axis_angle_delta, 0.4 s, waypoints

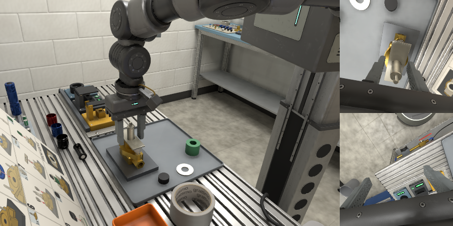R 412 -330 1129, 0 0 -100, 0 100 0, 110. L 572 96 946, 0 0 -100, 96 29 0, 46. Base. Camera 656 652 1325, -28 -83 -48, -96 29 6

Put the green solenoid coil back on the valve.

right position: 0.0 0.0 -0.1; rotation: -0.45 -0.89 0.07 0.1
left position: -1.0 0.3 6.0; rotation: 0.35 0.21 0.91 0.5; gripper: 4.9
base: 0.0 0.0 -0.1
